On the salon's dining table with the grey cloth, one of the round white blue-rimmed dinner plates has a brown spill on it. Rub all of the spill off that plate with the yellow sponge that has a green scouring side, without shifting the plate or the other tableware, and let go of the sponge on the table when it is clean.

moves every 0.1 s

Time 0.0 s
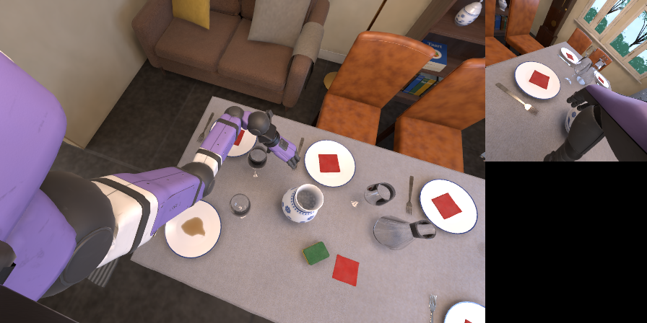C569 R538702336500600500594500466093t515490622i521603619m504605623r487605619l472601598e468638291

hold
R504495497502499500500
R510487491504497499500
R519476483506495497500
R526467478506494496500
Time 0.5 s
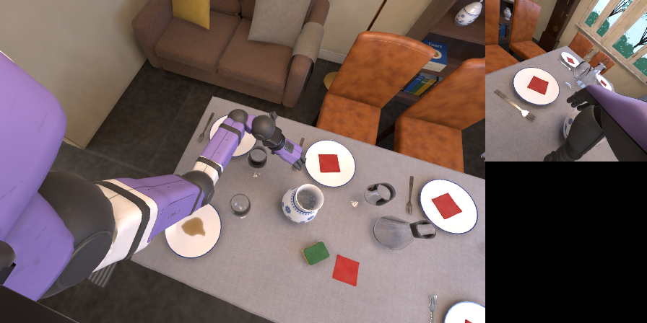C569 R544695332502600506596500471093t515490622i521603619m504605623r487605619l472601598e467640285

R530462474506495496500
R530461472505497495500
R527464467504499495500
R524467463503500495500
R520472457502502495500
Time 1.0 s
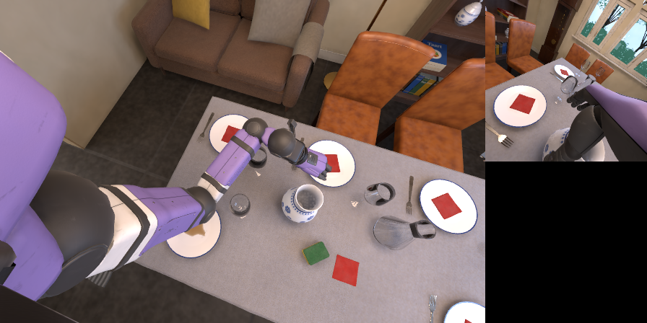C569 R558677316509599514596494474093t515490622i521603619m504605623r487605619l472601598e469643275

R516476452502504495500
R511483448502507496500
R506489446502508498500
R502495445501509499500
R499499444501511500500
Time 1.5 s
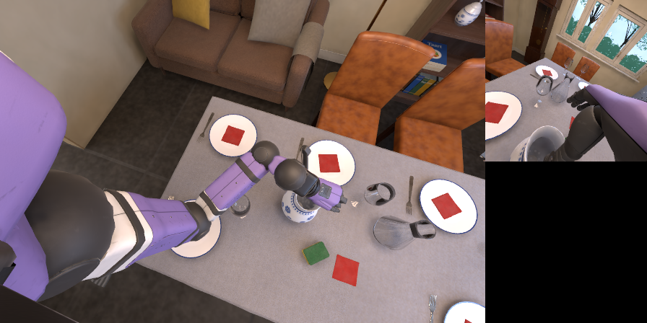C569 R562670289516598515592491462093t515490622i521603619m504605623r487605619l472602598e466645265

R499505444500512501500
R500511446500513502500
R501519448499515504500
R502526452498516506500
R504531458499515506500
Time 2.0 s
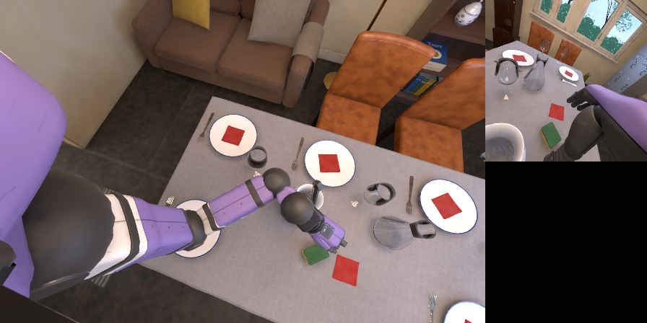C569 R563679262512599511580497440093t515490622i521603619m504605623r487605619l472602598e464646260

R504535463500513503500
R504539468501510500500
R505542473502509498500
R506546476502508498500
R506549477503508497500
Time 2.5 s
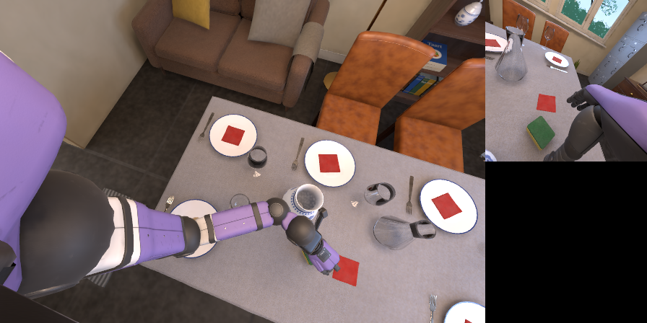C569 R566700247513598512568499427093t515490622i521603619m504605623r487605619l472602598e460646256

R506551477503508497500
R506551477503509497500
R507543481502507497500
R505533485502506497500
R503520491
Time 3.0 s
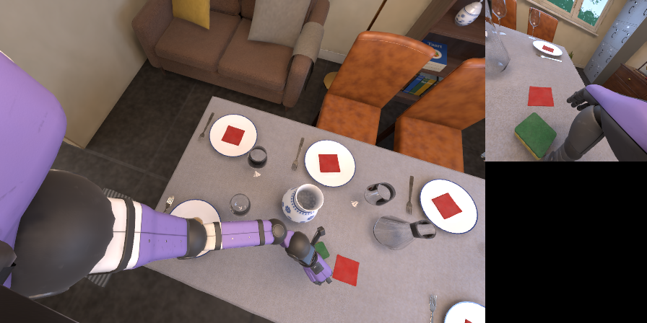C569 R568722237519597514558500419093t515490622i521603619m504605623r487605619l472602598e463646255

R502509496
hold
hold
R501501501t500501500i500499500m500499500r500499500
R505510504t500505500i500496501m500495500r500495500l500497502
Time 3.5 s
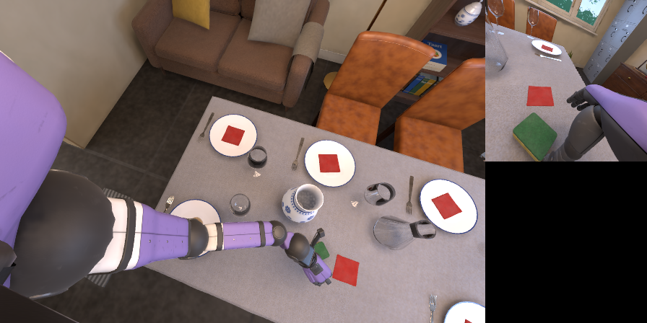C569 R569723237520597514558500419093t515491622i521603619m504605623r487605620l472601598e464646255

R510520509
R514529513501499499500t500505500m500495500r500496500l500497502
R515534514t500504500m500495500r500496500l500497502
R512531510501499499500t500503500
R510524507t500501500i500503499m500499500
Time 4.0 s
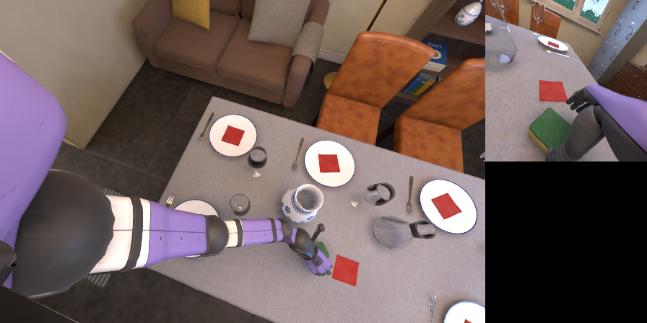C569 R575738243521597516560500420086t515498622i521600620m504597623r488597620l472596601e478643257

R505520504t500513501i500497501m500497500
R504517503t500501500i500501500m500499500
R503514503i500499501
R502512502m500501500
R502508502i500497501
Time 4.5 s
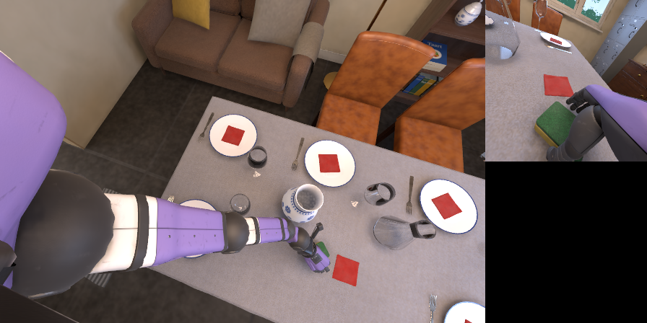C569 R577746244521597516559500420084t515499622i521600620m504596623r488597620l472596601e491638258

R502506501t500502500i500499500m500499500
Rt500499500i500497501m500501500
Rt500499500
Rm500501500
hold
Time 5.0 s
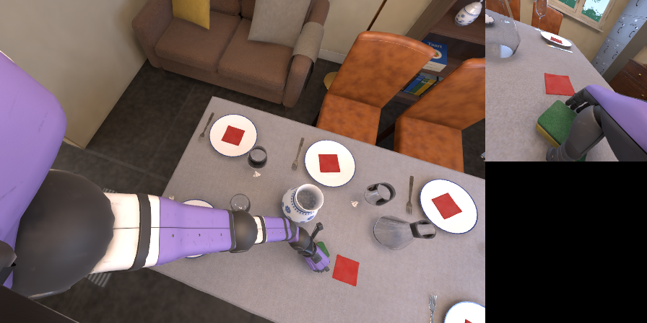C569 R577747244521597516559500420083t515499622i521596621m504597623r488597620l472596601e496636259

Rt500504500i500497501m500496500r500497500l500497501
Rt500512500i500489502m500488500r500489500l501490504
Ri500488502m500488500r500489500l501492503
Rt500510500i500489501m500488500r500489500l501493502
Rt500507500i500490500m500495500r500490500l500491502
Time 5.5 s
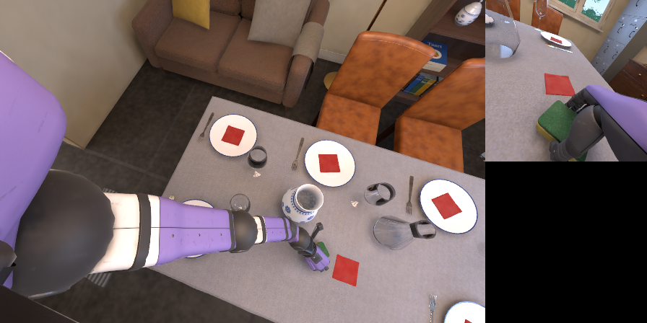C569 R577747244521597516559500420062t515508622i521586623m504584623r488586620l473587605e495636259

Rt500507500m500495500r500496500l500495501
Rt500507500i500497500m500495500r500496500l500495501
Rt501507500i500496500l500498501
Rt501511498i500493500m500496499r500495500l500495501
Rt502526494i499484499m500491498r500495500
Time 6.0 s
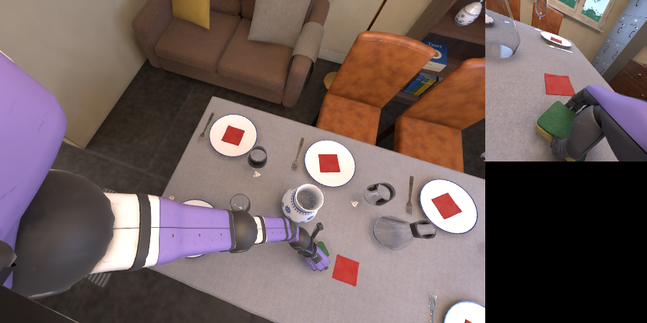C569 R577747244521597516559500420050t515514622i521580623m504579623r488578620l472578607e495636259

Rt503536489i499477497m500488497r500495500l500496501
R499497499t503533489i499478496m500488497r500494500l500496501
R498493499t502524492m500489498r500492499l500494501
R495487498t501511497i500488498m500491499r500490499l500492500
R494480498500499500500t500505499i500492499m500494500
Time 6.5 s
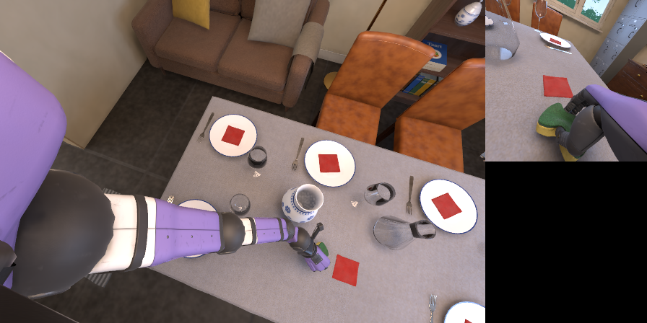C569 R576744244521597516559500420025t516530620i520569622m504570622r487572620l472571608e488639258

R489474497500497500500t500503500i500494500r500492500l500495500
R484472497500494500500t500504500i500495500m500496500l500497500
R478474499500489499500t500504500i500495500r500494499l500497500
R473478501500485499500
R468483503500483500500t499506499r501494499l500498500
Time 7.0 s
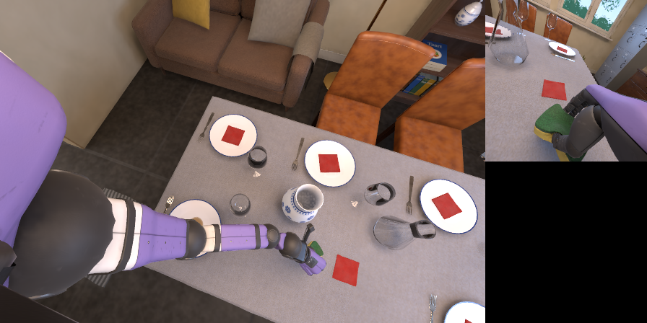C569 R565730243518597519572500431035t516519623i520570623m504568623r487566620l472565608e463646254

R469485504500482500500i501495499
R470487505500482500500t499507499
R471489504500483500500
R477491504500486499500i500496500
R483493503501490499500t499509499m500498500
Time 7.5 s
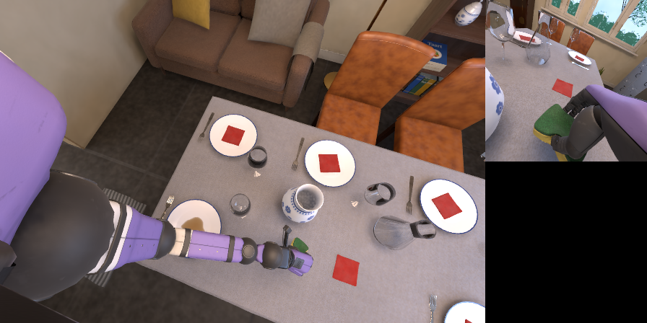C569 R551724246512597522589500454038t516516623i521570624m504568623r488564620l472563608e443646255

R492496502501494500500
hold
R501500500m500497499l500499500
hold
B500499500
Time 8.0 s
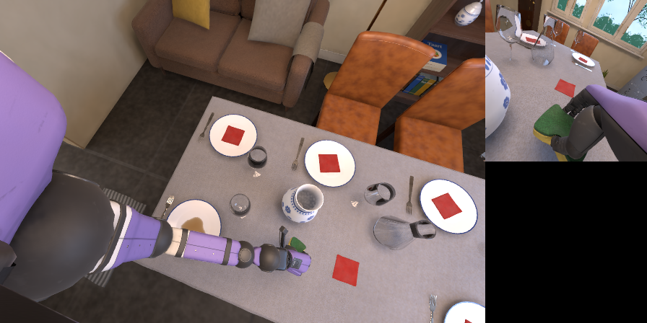C569 R550724246511597524590500457039t515515623i521570624m504568623r488564620l472563608e441646256

B500493500
B500482500
B500468500
B500455500
B500445500
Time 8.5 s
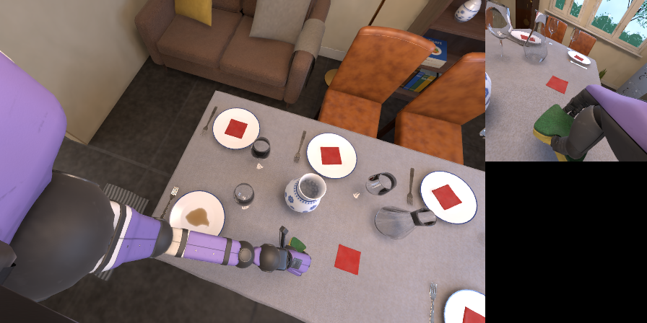C569 R549726240511597524591500458039t515515623i521570624m504568623r488564620l472563608e441649252

B500437500
B500433500
B500432500
B500435500
B500440500
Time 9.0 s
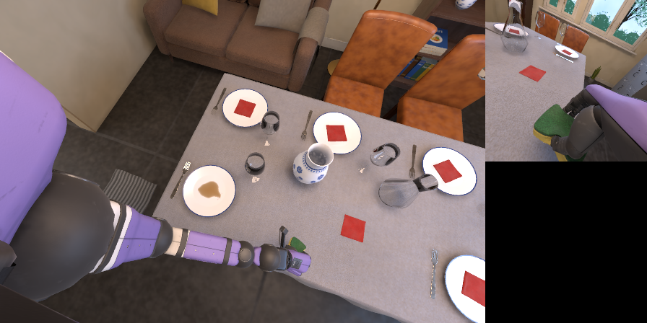C568 R553725248511597524591500458039t515515623i521570624m504568623r488564620l472563608e446647260

B500448500
B500459500
B500471500
B500485500
hold
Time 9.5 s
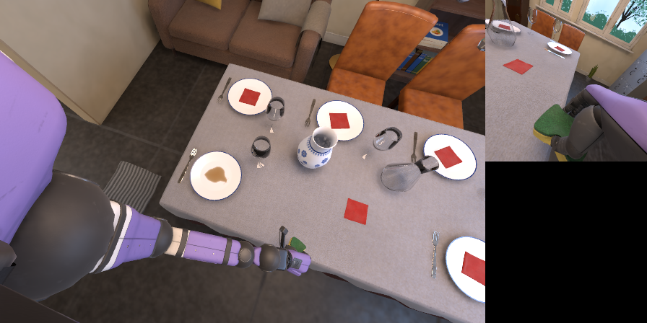C569 R553722246511597524590500457039t515515623i521570624m504568623r488564620l472563608e444644257

hold
hold
hold
hold
R492500509500496500500
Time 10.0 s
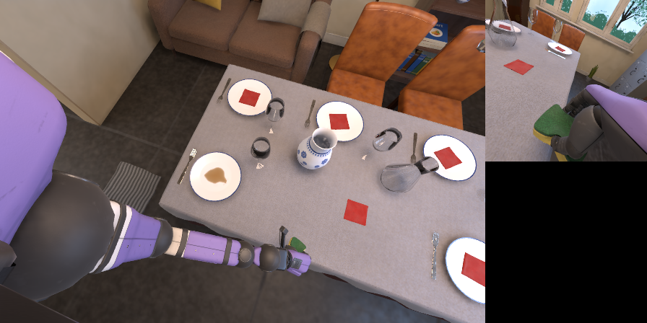C569 R553722247511597524590500457039t515515623i521570624m504568623r488564620l472563608e444644257

R483500518500490500500
R473501528500485500500
R470500532500482500500
R467500536500481500500
R466500536500480500500
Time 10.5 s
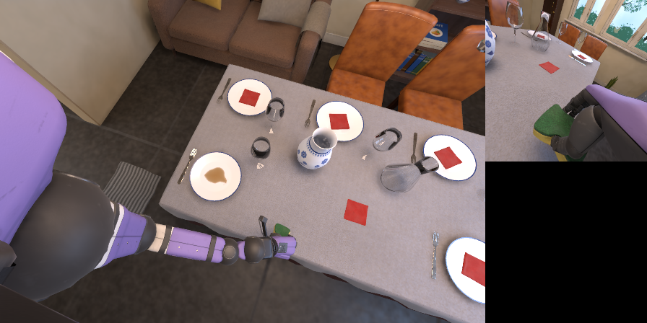C569 R540722260505597525598500481039t515515623i521570624m504568623r488564620l472563608e434642259

R467500536500480500500
R468500536501480500500
R468501536501480500500
R468500535500480500500
R468500535500480500500
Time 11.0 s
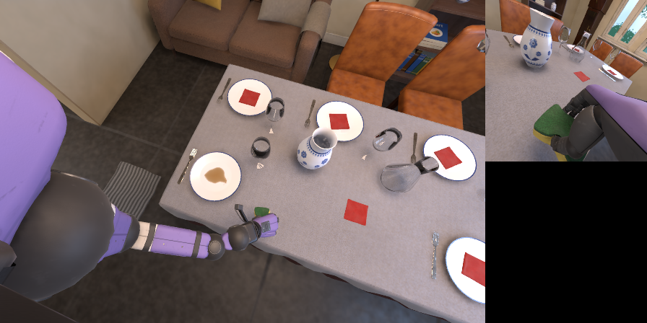C569 R523722278496597525599500516039t515515623i521570624m504568623r488564620l472563608e424639260

R468500536501480501500
R468500536501480501500
R467500537500480500500
R466501537500481500500
R467501536500481500500
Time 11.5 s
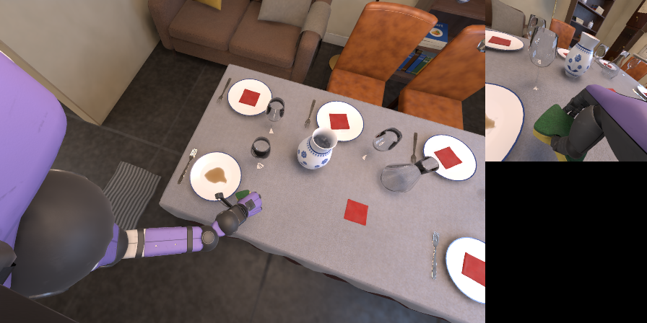C569 R504722298487597521585500552039t515515623i521570624m504568623r488564620l472563608e419638251

R474500530501484500500
R481499522501489500500
R489500512501494500500
hold
hold
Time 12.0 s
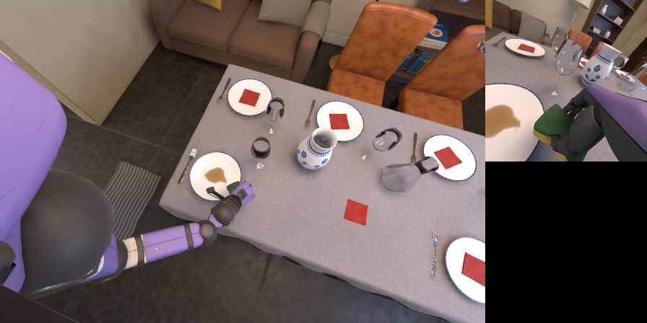C569 R497722306484597520577500564039t515515623i521570624m504568623r488564620l472563608e420637244

hold
hold
R495503505
R489507511
R483511515
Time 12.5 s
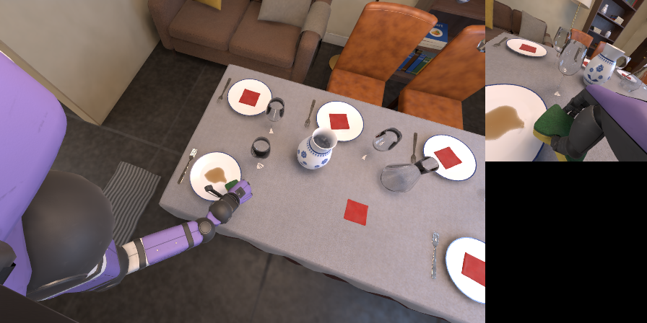C569 R494724308484597520577500564039t515515623i521570624m504568623r488564620l472563608e421637240

R481512518
R480512519
R480512519
R479512520
R478513520
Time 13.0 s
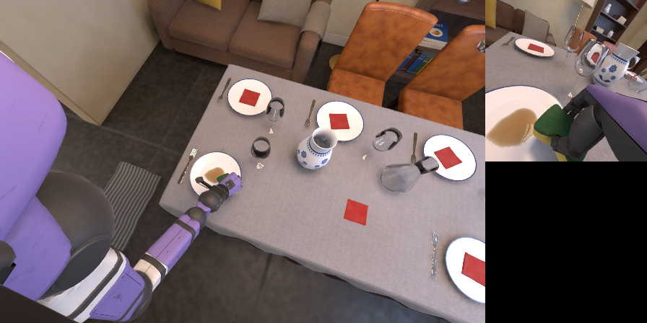C569 R484730318484597520577500563039t515515623i521570624m504568623r488564620l472563608e437638225

R477515519
R475520517500500501500
R474524512
R475526505
R476524499
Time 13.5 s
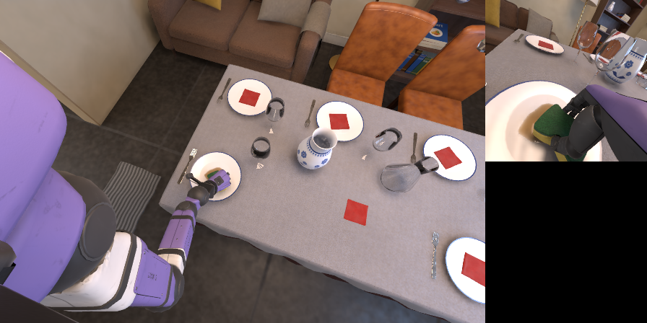C569 R472741323484597520577500563039t515515623i521570624m504568623r488564620l472563608e454641229

R477514501
R478506507
R481503516
R488502524
R499501529
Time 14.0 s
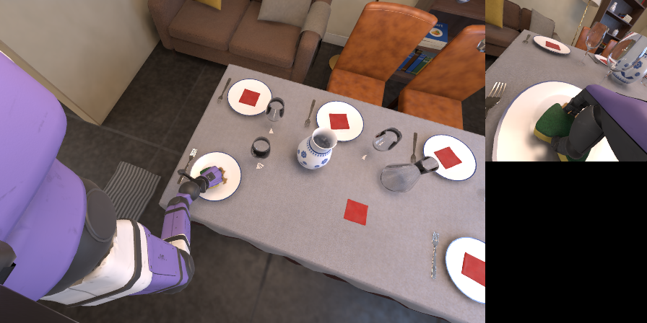C569 R463744330484597520577500563039t515515623i521570624m504568623r488564620l472563608e459643237

R512502528
R522501523
R528501515
R531501504
R530501493
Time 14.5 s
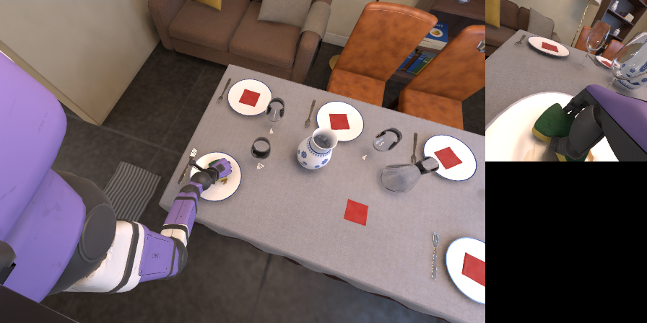C569 R475744338483597520577501563040t516514623i521570624m504567623r488564620l472563608e454644244

R522501481
R510501472
R497502468
R487502471
R480502478
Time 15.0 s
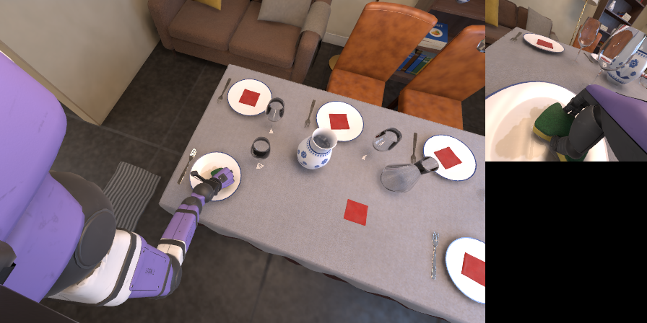C569 R476744328483597520577500563039t516515623i521570624m504567623r488564620l472563608e452643235

R478502485
R478502491
R479502498
R478502507
R481501516
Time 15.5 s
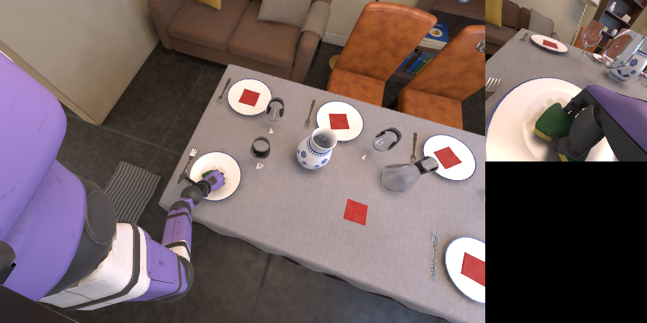C569 R466744325484597520578500563039t515515623i521570624m504567623r488564620l472563608e460642234

R490501525
R502501528
R514501528
R522501522
R529501514
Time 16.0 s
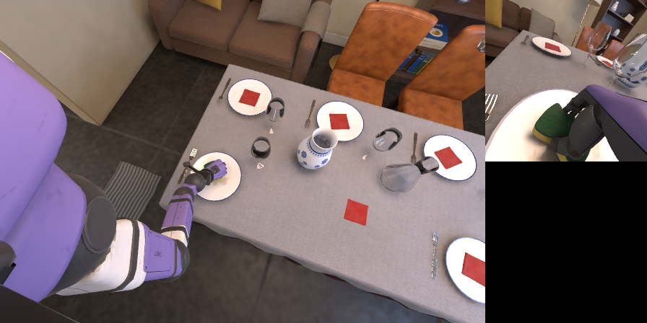C569 R469744338483597520577500563040t515514623i521570624m504567623r488564620l472563608e456644243

R531501504
R529501491
R522498480
R511490472
R504481470
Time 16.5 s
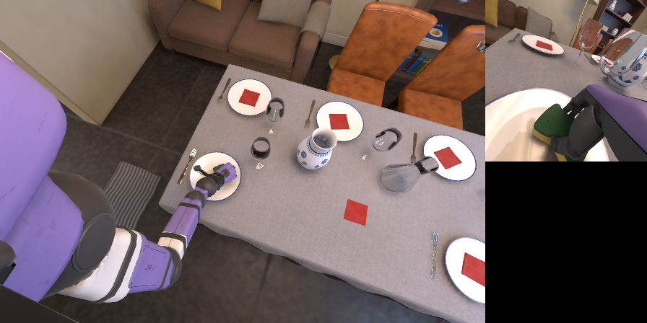C569 R479741331483597520577501563040t515514623i521570624m504567623r488564620l472563608e452643239

R504473470
R511472471
R517477473
R520482476
R521485478
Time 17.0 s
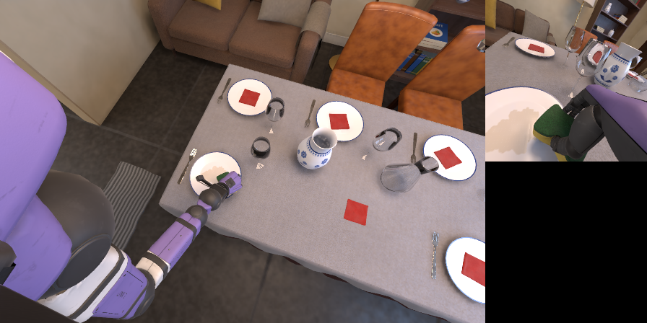C569 R486729317483597520577500563040t515514623i521570624m504567623r488564620l472563608e438639226

R520487478
R520487479
R520487480500500499500
R518488482
R514491485
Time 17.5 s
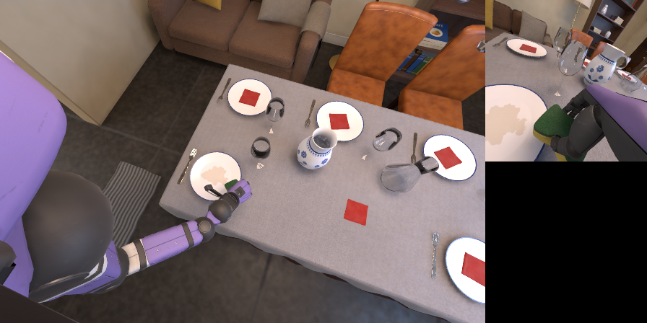C569 R495723308484597520577500564039t515514623i521570624m504567623r488564620l472563608e422637239

R510494490
hold
hold
hold
hold
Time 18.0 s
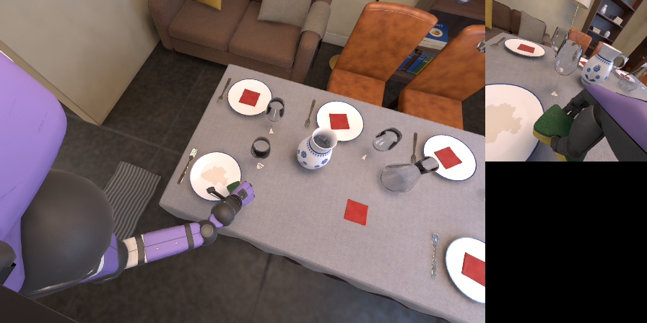C569 R497722306484597520577500564039t515514623i521570624m504567623r488564620l472563608e420638244

hold
hold
hold
R500500501
hold
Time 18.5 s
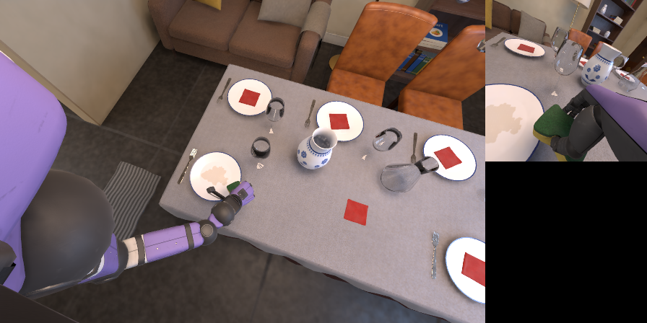C569 R497722306484597520577500564039t515514623i521570624m504567623r488564620l472563608e420638244

hold
R501501499
R508505494
R516510489
R528517482
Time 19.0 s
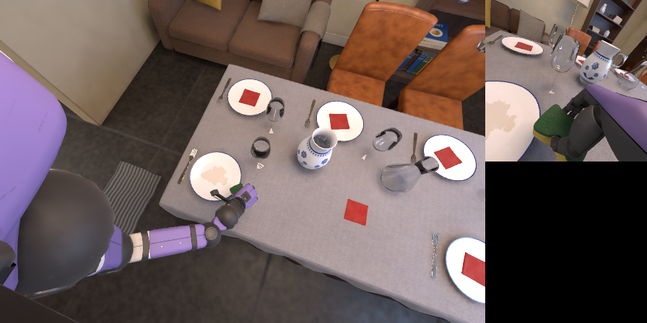C569 R500724304484597520577500563039t515514623i521570624m504567623r488564620l472563608e422639248

R533523477
R533527477
R525528482
R516527489
R509525493
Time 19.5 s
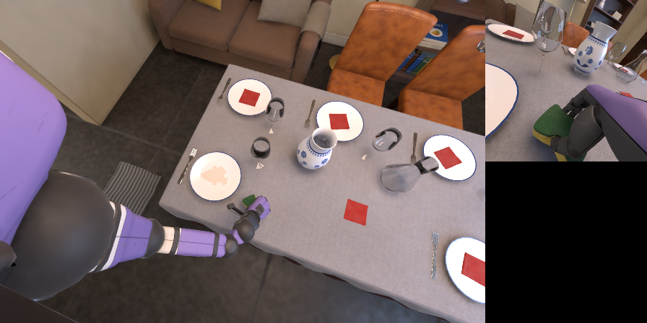C569 R514738295484596521577499564039t515514623i521570624m504567623r488564620l472563608e439643256

R504522497499500500500
R502519499
R501512500
hold
hold
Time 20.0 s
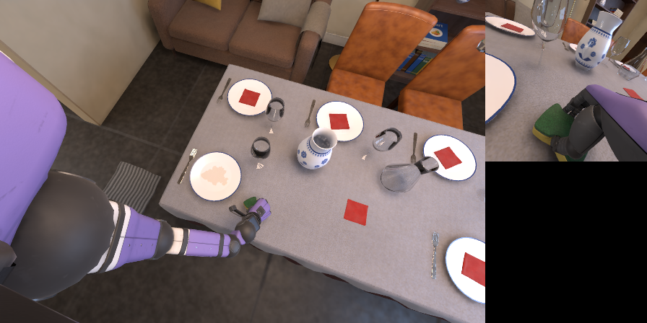C569 R515745294484597520577500564039t515514623i521570624m504567623r488564620l472563608e445644256

hold
Rt500508499i500499500m500501501r499500500l500503500
Rt499497500i500511500m500514502r499515502l499514500
Rt500485500i500524498m500525501r500529500l499528496
R500500500t500483499i500525497m500528499r501526500l500526495
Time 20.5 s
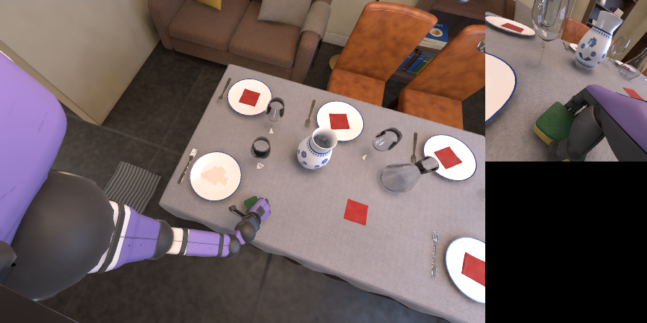C569 R515745294484597520577500564059t515508624i521582624m504581625r487579622l471577607e444644256

Rt500485498i500519496m500520498r501519498l500520494
Rt500492498i500508498r500512498l501511495
Rt500498499
hold
Rr500501500
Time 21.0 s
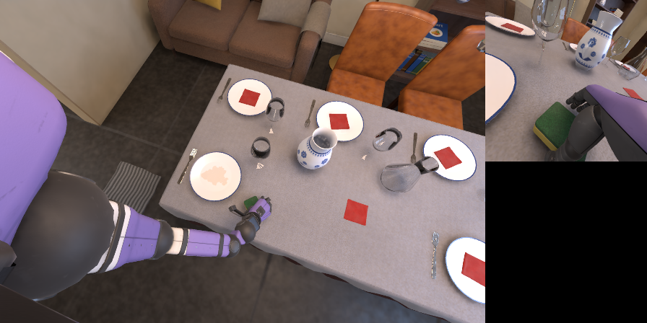C569 R515745294484597520577500564091t515494622i521600620m504600623r487601619l472598600e445644255

R500499500
hold
hold
hold
R499499500
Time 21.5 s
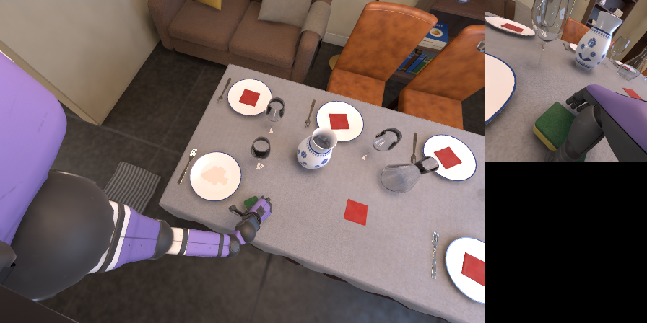C569 R515744294484597520577500564091t515495622i521600620m504600623r487601620l472598600e444644256

hold
R500499500
R500494500
R500485500
R499473500
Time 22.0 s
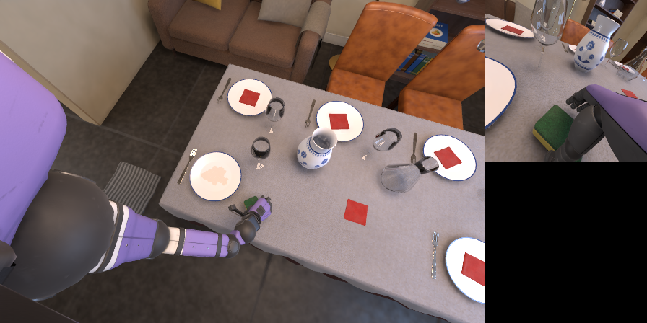C569 R514740294484597520577500564091t515495622i521600620m504600623r487601620l472598600e442644256

R500462500
R500456500
R500455500
R500460500
R500470501
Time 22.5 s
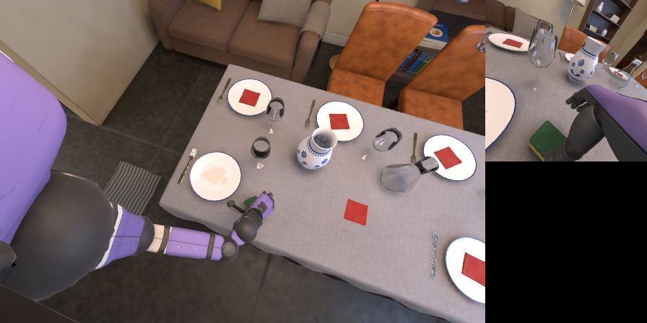C569 R515719294484597520577500564091t515495622i521600620m504601623r487601620l472598600e433642258

R500482501
R500492500
hold
hold
hold
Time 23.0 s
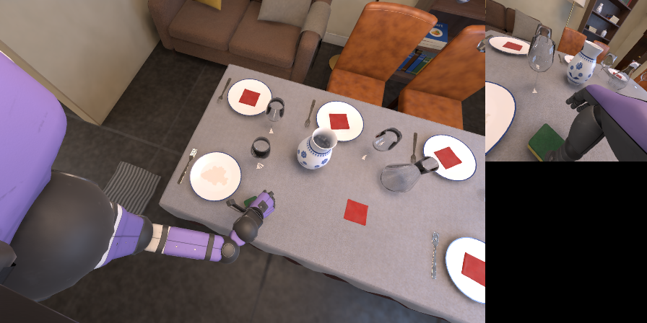C569 R515716294484597520577500564091t515495622i521600620m504601623r487601620l472598600e432642258

hold
hold
hold
hold
hold
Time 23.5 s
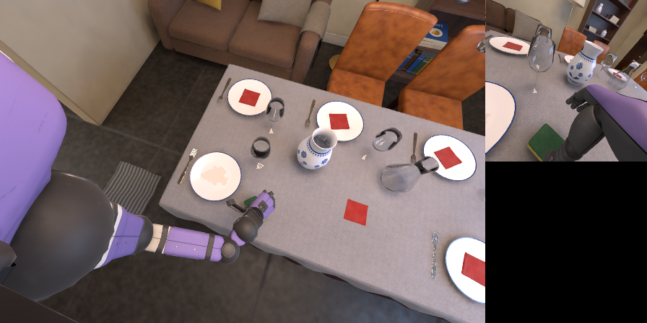C569 R515716294484597520577500564091t515495622i521600620m504601623r487601620l472598600e432642258

hold
hold
hold
hold
hold
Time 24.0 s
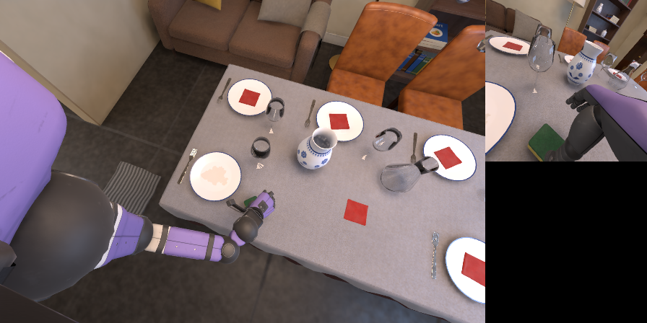C569 R515716294484597520577500564091t515495622i521600620m504601623r487601620l472598600e432642258

hold
hold
hold
hold
hold
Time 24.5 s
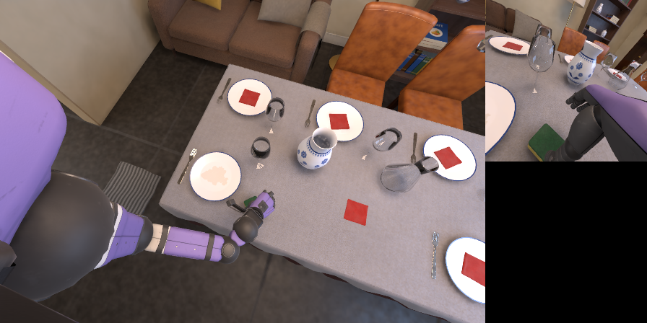C569 R515716294484597520577500564091t515495622i521600620m504601623r487601620l472598600e432642258

done
